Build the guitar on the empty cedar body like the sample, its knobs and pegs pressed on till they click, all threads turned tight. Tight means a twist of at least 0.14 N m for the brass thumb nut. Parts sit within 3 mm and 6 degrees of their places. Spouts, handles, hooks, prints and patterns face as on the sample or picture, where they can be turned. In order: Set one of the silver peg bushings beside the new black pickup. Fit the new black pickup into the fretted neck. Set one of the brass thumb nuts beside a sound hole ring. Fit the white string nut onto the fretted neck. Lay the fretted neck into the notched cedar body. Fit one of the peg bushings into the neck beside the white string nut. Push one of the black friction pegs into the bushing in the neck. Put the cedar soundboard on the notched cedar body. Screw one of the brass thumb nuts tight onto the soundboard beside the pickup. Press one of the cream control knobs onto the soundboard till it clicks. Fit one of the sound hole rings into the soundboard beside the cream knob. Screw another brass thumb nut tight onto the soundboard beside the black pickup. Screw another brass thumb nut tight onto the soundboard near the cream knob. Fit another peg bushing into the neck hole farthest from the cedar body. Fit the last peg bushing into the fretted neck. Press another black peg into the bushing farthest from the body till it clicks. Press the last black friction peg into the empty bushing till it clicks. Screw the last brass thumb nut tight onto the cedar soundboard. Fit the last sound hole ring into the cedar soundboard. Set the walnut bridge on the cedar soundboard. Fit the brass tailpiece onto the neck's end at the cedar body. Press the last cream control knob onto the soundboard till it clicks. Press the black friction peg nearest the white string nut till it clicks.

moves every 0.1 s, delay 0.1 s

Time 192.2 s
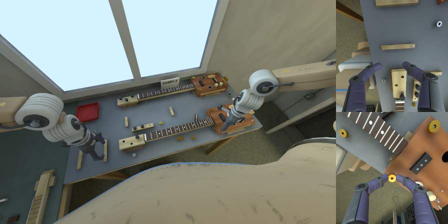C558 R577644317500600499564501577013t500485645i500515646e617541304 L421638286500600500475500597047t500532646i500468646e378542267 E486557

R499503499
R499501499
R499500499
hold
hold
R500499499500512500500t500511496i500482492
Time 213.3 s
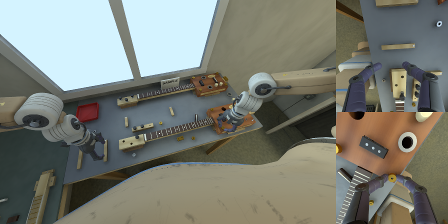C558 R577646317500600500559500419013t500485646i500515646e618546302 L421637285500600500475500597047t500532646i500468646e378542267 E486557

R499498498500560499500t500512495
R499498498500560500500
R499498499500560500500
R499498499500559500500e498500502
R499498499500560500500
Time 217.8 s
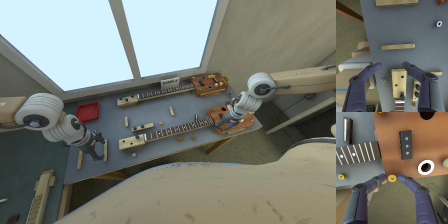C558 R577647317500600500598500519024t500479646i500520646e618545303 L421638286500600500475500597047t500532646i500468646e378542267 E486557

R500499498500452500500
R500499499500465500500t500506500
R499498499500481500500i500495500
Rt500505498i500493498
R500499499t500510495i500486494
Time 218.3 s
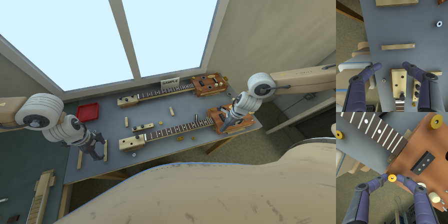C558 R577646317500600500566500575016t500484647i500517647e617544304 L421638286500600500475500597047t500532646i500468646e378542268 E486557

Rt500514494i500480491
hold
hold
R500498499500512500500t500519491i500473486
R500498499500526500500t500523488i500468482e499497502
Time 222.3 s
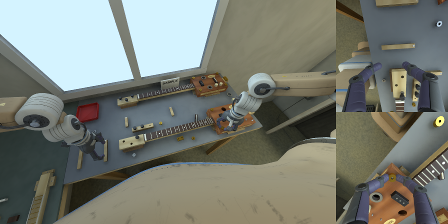C558 R577647317500600500422500563012t500486645i500514646e619549301 L421638286500600500475500597047t500532646i500468646e378542267 E486557

R499498499500516500500
R499498499500494500500
hold
hold
hold
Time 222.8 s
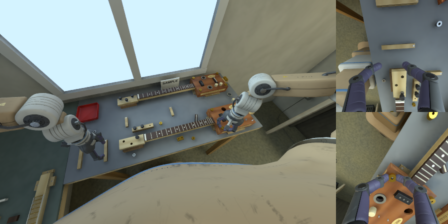C558 R577647317500600500427500569012t500486645i500514646e619549300 L421638286500600500475500597047t500532646i500468646e378542268 E486557

hold
R499498499500505500500
R499498499500510500500
R499498499500512500500
R499498499500510500500
hold
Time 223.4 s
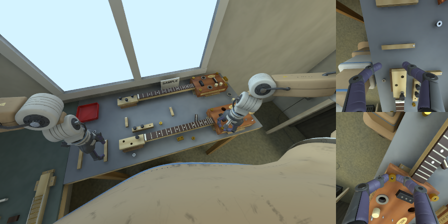C558 R577647317500600500436500576012t500486645i500515646e619550300 L421638286500600500475500597047t500532646i500468646e378542268 E486557

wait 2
Rt500512495i500482492
Rt500499500i500499500
Rt500498500i500502500
R499498499500501499500t500497500i500504500
Rt500497500i500504500
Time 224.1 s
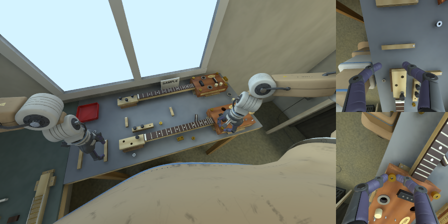C558 R577647317500600500439500579016t500483646i500516646e620550300 L421638286500600500475500597047t500532646i500468646e378542268 E486557

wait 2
Rt500499500i500501500
Rt500499500i500501500
Rt500499500i500501500
R499495498t500499500i500501500
R498489498
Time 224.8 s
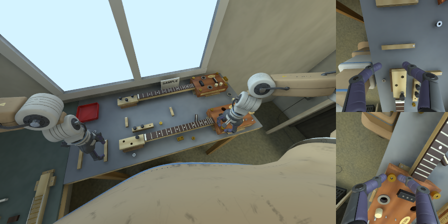C558 R577646317500600500439500580025t500479646i500520646e619549301 L421638286500600500475500597047t500532646i500468646e378542267 E486557

R493485497500494500500t500496500i500504500
R485483495500484500500
R477484493500475500500
R472489492500469500500e480496520
R470494491500467500500e475494523
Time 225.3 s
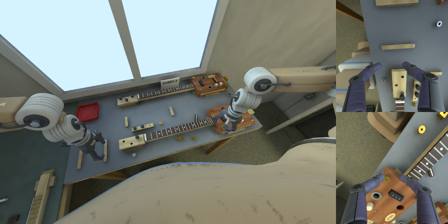C558 R569640315500600500421500561032t500475646i500524646e617548303 L421638286500600500475500597047t500532646i500468646e378542268 E486557

R469495491500465500500e471494524
R470497490500466500500e469493523
R469498490500465500500e466495522
R469499491500465500500
R470501491500466500500
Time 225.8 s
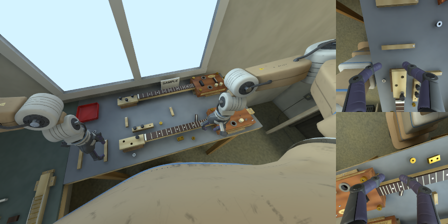C558 R553638311500600500400500501032t500475646i500524646e602545315 L421638285500600500475500597047t500532646i500468646e378542267 E486557

R471503491500466500500
R471506491500466500500
R474511491500467500500
R480516493500469501500
R487517495500474501500
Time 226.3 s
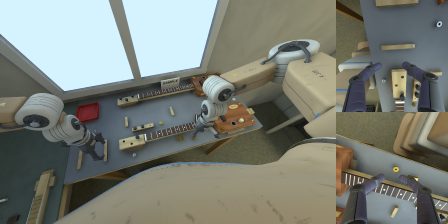C558 R539643307500600500418501443032t500475646i500524646e584549322 L421638285500600500475500597047t500532646i500468646e378542267 E486557

R494515497500480500500
R498510498500487500500e496505500
R500506499e499502500
R500503499
hold
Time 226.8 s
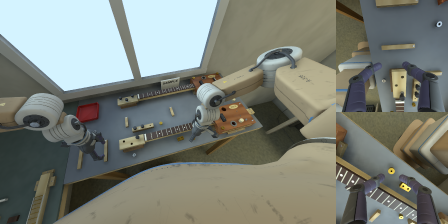C558 R536649306500600500436500423032t500475646i500524646e580554322 L421638285500600500475500597047t500532646i500468646e378542267 E486557

hold
hold
hold
R501499499
R502499499
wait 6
R501505499
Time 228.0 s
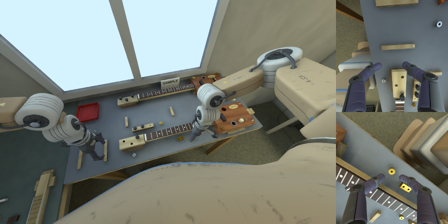C558 R536650306500600500436500424032t500475646i500524646e580554322 L421638285500600500475500597047t500532646i500468646e378542267 E486557

R501511500
R500514499
R500513499
R501511499
R500509499t500505500i500495500
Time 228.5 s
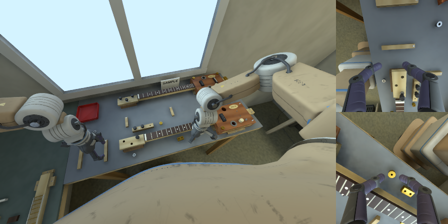C558 R536655306500600500435500424032t500475646i500524646e580558321 L421638285500600500475500597047t500532646i500468646e378542267 E486557

R500507499
R500504499t500505500
Rt500505500i500495500
Rt500505500i500495500
R501499499t500505500
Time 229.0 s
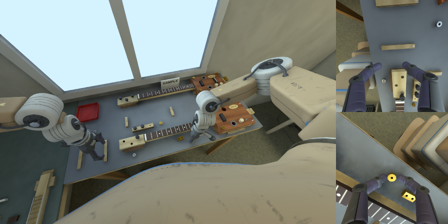C558 R536659306500600500436500424021t500481646i500519646e580560320 L421638285500600500475500597047t500532646i500468646e378542267 E486557

Rt500505500i500495500
Rt500502499i500496499
Rt500506497i500490496
Rt500510495i500484493
Ri500484493
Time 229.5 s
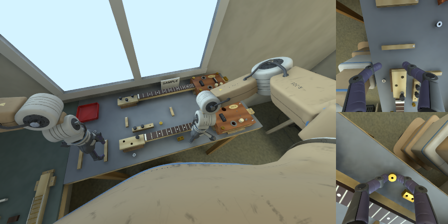C558 R536659306500600500436500424014t500485646i500516646e580560320 L421638285500600500475500597047t500532646i500468646e378542267 E486557

R500498499t500511496
R500491499i500484494
R500483499500498500500
R500474499500492500500t500510496
R502467499500486500500e502473507
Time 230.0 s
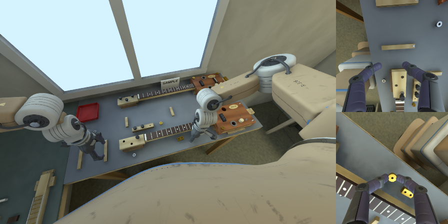C558 R536654306500600500438500422013t500486646i500515646e580558320 L421638285500600500475500597047t500532646i500468646e378542267 E486557

R508458501500479500500
R516454503500474500500
R530462507500473500500
R543472511499471500500
R551485512499471499500
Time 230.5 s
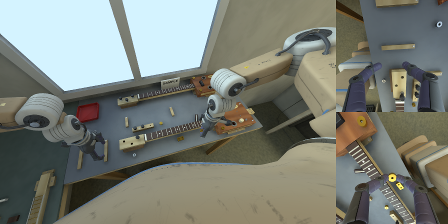C558 R546635309499600501475500403013t500486646i500515646e589542321 L421638285500600500475500597047t500532646i500468646e379542267 E486557

R554494513500471499500
R555499514500471500500
R554499514500471500500
R554499514501470499500
R554499514501470499500
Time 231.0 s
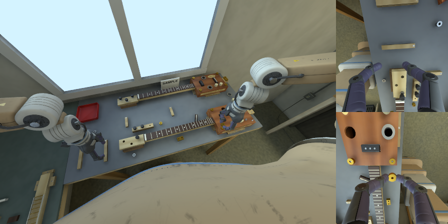C558 R574632317499600499528500404013t500486646i500515646e617538304 L421638285500600500475500597047t500532646i500468646e378542267 E486557

R553499513500470499500
R553498513500470499500
R553498514501470500500
R552498513501471500500
R548499512501473499500
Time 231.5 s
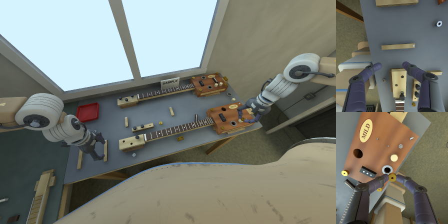C558 R605632325499600499576501435013t500486646i500515646e631538285 L421638286500600500475500597047t500532646i500468646e378542268 E486557

R544500511501475499500
R537502509500478499500
R529504507500482499500
R521506505501486499500
R513507502501491499500
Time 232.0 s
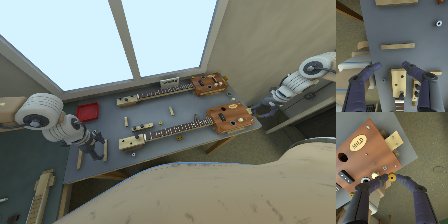C558 R623634330499600499594500465013t500486646i500515646e632539284 L421638286500600500475500597047t500532646i500468646e378542267 E486557

R506506500500495499500
R501504500e497498506
Re498497505
R499499499501500500500
hold
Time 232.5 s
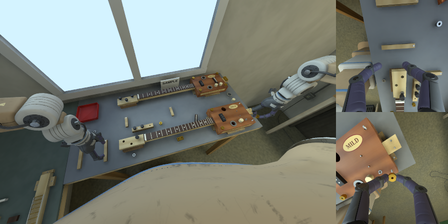C558 R626637331500600499596500471013t500486646i500515646e631539286 L421638286500600500475500597047t500532646i500468646e378542267 E486557

hold
hold
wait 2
R498497499
hold
hold
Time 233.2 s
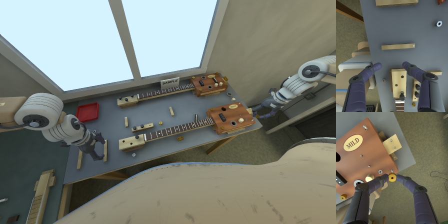C558 R625637331500600500596500471013t500486646i500515646e631539285 L421637286500600500475500597047t500532646i500468646e378542267 E486557

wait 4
R499503498500490500500
R499508497500480500500
R500510497500478500500
R500510498500482500500
R499508499500490500500
